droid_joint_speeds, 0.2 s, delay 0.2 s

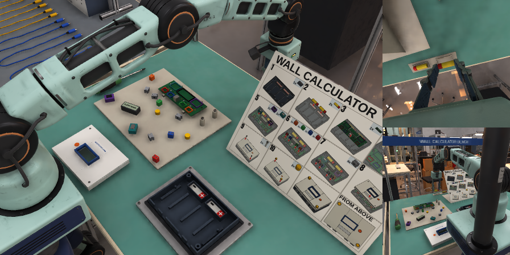R joints 3 71 -1 38 1 64 -3, 755 -41 69, 11 0 -99, 1 100 0, 49. Torso joints 425. Base. Camera 14 -519 790, 44 52 -73, 76 -65 0

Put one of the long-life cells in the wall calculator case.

[-0.29, -0.43, -0.02, 0.75, -0.01, -0.32, 0.28, 0.71, 0.000, 0.000, 0.000, 0.00]
